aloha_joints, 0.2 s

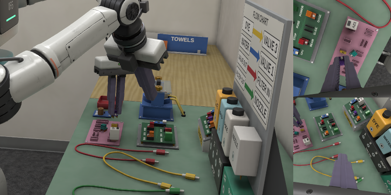R joints 65 55 -44 107 -91 83 -11, 517 -192 1065, 33 47 -82, 83 -56 1, 0. L joints 106 22 -116 101 -78 69 8, 435 81 920, 0 1 -100, -90 -43 0, 12. Torso joints 386. Base. Camera 430 -1187 1380, 7 95 -31, 100 -5 7
[1.854, 0.389, -2.020, 1.761, -1.360, 1.204, 0.146, 0.10, 1.132, 0.962, -0.776, 1.865, -1.591, 1.442, -0.183, 0.00, 0.386, 0.000, 0.000, 0.000]

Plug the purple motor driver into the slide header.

[1.819, 0.356, -1.981, 1.664, -1.361, 1.238, -0.320, 0.00, 1.131, 0.962, -0.777, 1.866, -1.590, 1.442, -0.184, 0.00, 0.386, 0.000, 0.000, 0.000]
